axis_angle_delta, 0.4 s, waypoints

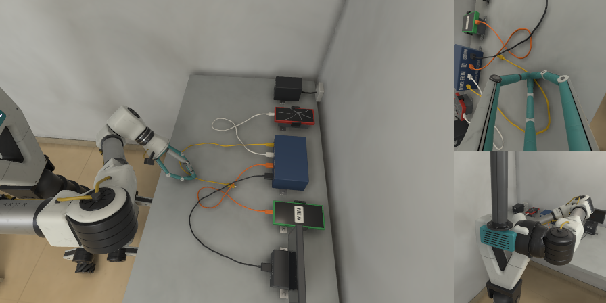R 542 14 12, 60 -30 -74, -66 33 -67, 0, tips 0 -5 200, 4 3 199, -4 2 199. Base. Camera 684 -376 781, -2 54 -84, 100 -2 -3

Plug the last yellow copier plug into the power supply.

position: -3.6 2.4 -0.1; rotation: 0.19 0.97 0.12 0.3; gripper: 0.8; thumb: 0.0 1.3 -0.5; index: -1.3 -0.7 -0.6; middle: 1.4 -0.8 -0.6
base: 0.0 0.0 0.0
